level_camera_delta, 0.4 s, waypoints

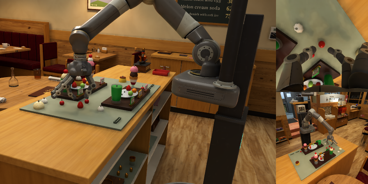R -261 366 1101, 0 100 0, -92 0 -39, 37, tips 0 -31 176, 30 123 159, 0 29 178, -30 123 159. Base. Camera 444, 2 29 96, 100 -7 0

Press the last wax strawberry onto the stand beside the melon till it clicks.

R500506500500500500499t500500500i500503498m500500500r500503497 B500500500
